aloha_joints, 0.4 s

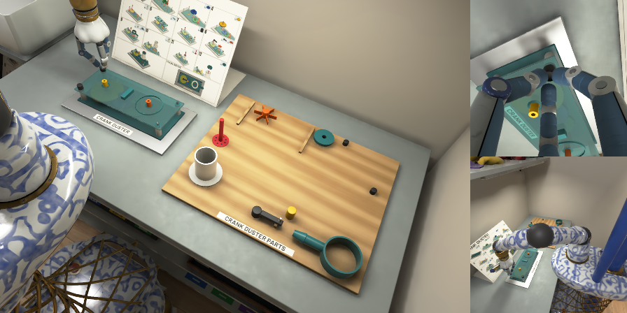R joints -63 58 -55 101 59 54 36, 492 196 86, 0 0 -100, 59 -80 0, 7, tips 0 -10 147, 11 6 147, -11 6 147. Torso joints 593. Base. Camera -101 -532 785, 56 24 -79, 48 -87 7
[-1.093, 1.021, -0.954, 1.763, 1.024, 0.951, 0.625, 0.05, 0.000, -0.010, 0.147, 0.011, 0.006, 0.147, -0.011, 0.006, 0.147, 0.593, 0.000, 0.000, 0.000]

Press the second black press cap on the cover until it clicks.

[-1.073, 1.050, -0.924, 1.750, 1.045, 0.928, 0.617, 0.00, 0.000, -0.004, 0.147, 0.004, 0.002, 0.147, -0.008, 0.005, 0.147, 0.593, 0.000, 0.000, 0.000]
